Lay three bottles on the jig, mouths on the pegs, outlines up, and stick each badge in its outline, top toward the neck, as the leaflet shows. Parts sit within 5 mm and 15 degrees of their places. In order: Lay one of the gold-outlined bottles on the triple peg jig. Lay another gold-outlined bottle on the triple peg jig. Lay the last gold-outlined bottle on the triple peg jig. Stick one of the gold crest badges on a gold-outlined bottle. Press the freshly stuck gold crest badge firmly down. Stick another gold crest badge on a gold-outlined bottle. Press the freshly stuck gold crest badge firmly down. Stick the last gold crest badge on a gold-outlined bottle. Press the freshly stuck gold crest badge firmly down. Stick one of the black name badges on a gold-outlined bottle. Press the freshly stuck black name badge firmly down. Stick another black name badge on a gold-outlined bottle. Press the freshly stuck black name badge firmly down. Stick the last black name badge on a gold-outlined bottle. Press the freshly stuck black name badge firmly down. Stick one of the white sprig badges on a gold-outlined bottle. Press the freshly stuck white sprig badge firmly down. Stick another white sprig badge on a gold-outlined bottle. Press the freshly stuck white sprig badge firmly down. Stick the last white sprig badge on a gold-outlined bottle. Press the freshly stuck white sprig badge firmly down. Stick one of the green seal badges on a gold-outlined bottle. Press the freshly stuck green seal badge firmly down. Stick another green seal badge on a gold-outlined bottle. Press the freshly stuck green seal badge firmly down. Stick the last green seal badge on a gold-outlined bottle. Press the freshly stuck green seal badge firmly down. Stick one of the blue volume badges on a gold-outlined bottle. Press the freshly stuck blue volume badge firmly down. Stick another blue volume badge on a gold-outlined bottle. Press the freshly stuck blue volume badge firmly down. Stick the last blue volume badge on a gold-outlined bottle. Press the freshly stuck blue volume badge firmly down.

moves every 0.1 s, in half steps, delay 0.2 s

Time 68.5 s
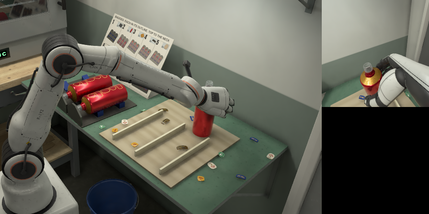C533 R561699564492570571599500512103t521506677i530630678m506630679r482626673l461627655e442617482

Rr500502500
hold
Rm500499499
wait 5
R497500499
R496500500
hold
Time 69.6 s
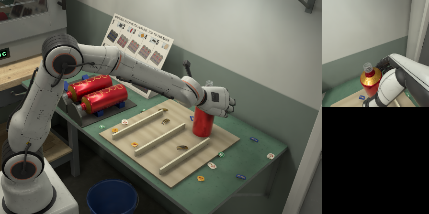C533 R561699564492570571599500512116t521498677i530635678m506635678r482635673l461634652e442617482

hold
hold
R497494504496506500500
R495490509491514500500
